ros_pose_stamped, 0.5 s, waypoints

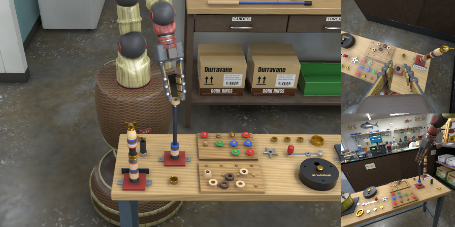R 599 -4 296, 45 0 -89, 0 -100 0, 30. Base. Camera 1798 -462 1153, -76 28 -59, 34 94 0
pose: {position: {x: 0.5988, y: -0.0043, z: 0.2961}, orientation: {x: -0.973, y: 0.000, z: -0.230, w: 0.001}}
gripper: {position: 0.0303}
base: {forward: 0.0000, left: 0.0000, turn_left: 0.000}

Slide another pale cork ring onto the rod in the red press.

pose: {position: {x: 0.5999, y: -0.0042, z: 0.1586}, orientation: {x: -0.973, y: 0.000, z: -0.230, w: 0.001}}
gripper: {position: 0.0207}
base: {forward: -0.0001, left: 0.0001, turn_left: 0.000}
